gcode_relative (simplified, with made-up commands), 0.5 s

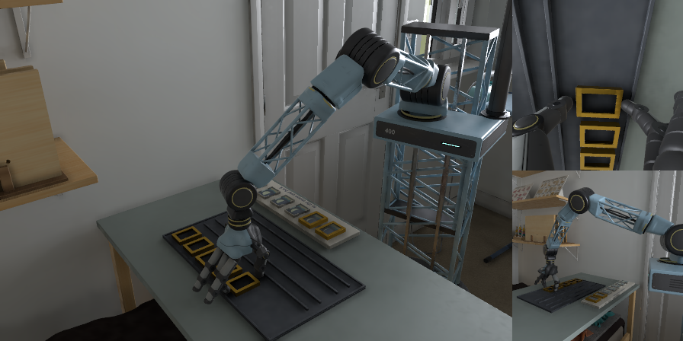R 843 -149 30, 0 -1 -100, 97 -25 0, 86, tips 0 -56 176, 30 125 157, 0 53 178, -30 124 157. Base. Camera 1634 594 882, -68 -59 -43, -64 77 -3

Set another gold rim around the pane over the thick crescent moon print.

G91 G1 X0.0 Y0.0 Z0.0 A0.0 B0.0 C0.0 S73.3
M100 (thumb) 0.0 2.6 0.0
M100 (middle) 0.0 -4.0 -1.6
